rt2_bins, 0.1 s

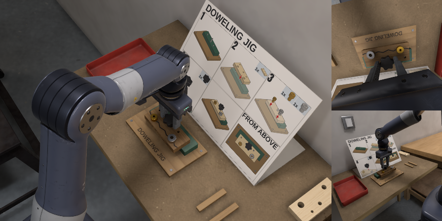R 485 85 83, 0 0 -100, 2 100 0, 40. Base. Camera 29 -389 1055, 39 42 -82, 73 -68 0

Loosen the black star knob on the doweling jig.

0 127 128 128 129 128 129 128 128 128 128
